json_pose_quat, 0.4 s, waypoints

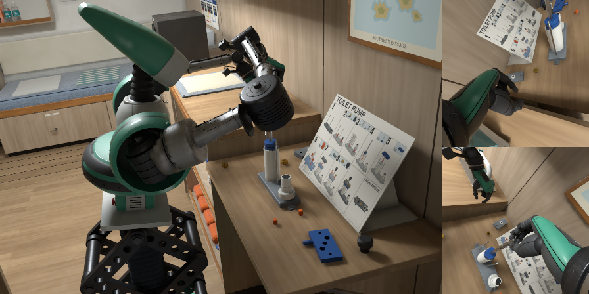R 442 107 1137, 4 5 -100, 79 61 6, 0, tips 15 41 124, 24 59 126, 6 51 124, -10 43 56, -22 42 51. L 493 379 974, -1 -1 -100, -64 77 0, 11, tips 15 -28 124, 15 -66 126, 6 -44 74, -10 -40 66, -22 -39 60. Base. Camera 65 -1104 1550, 15 89 -42, 97 -21 -10
{"right": {"position": [0.442, 0.107, 1.137], "rotation": [0.005, 0.443, 0.896, 0.033], "gripper": 0.000, "thumb": [0.015, 0.041, 0.124], "index": [0.024, 0.059, 0.126], "middle": [0.006, 0.051, 0.124], "ring": [-0.010, 0.043, 0.056], "little": [-0.022, 0.042, 0.051]}, "left": {"position": [0.493, 0.379, 0.974], "rotation": [0.004, 0.339, -0.941, 0.001], "gripper": 0.011, "thumb": [0.015, -0.028, 0.124], "index": [0.015, -0.066, 0.126], "middle": [0.006, -0.044, 0.074], "ring": [-0.010, -0.040, 0.066], "little": [-0.022, -0.039, 0.060]}, "base": [0.000, 0.000, 0.000]}

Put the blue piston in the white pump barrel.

{"right": {"position": [0.441, 0.106, 1.127], "thumb": [0.019, 0.055, 0.118], "index": [0.021, 0.044, 0.120], "middle": [0.007, 0.053, 0.125], "little": [-0.021, 0.042, 0.050]}, "left": {"gripper": 0.012, "index": [0.016, -0.065, 0.126], "ring": [-0.010, -0.040, 0.065], "little": [-0.021, -0.039, 0.060]}}
